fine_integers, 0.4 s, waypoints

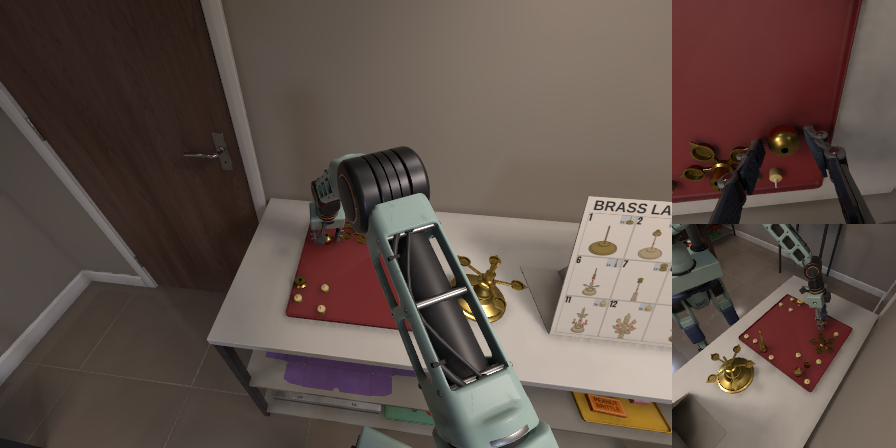R 580 439 38, 30 16 -94, -47 88 0, 59. Camera -4 166 727, 66 27 -70, 38 -93 0
58037,43897,3750,-6857,27134,1184,5872

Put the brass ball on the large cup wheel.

58066,43925,3431,-6857,27120,1196,1870
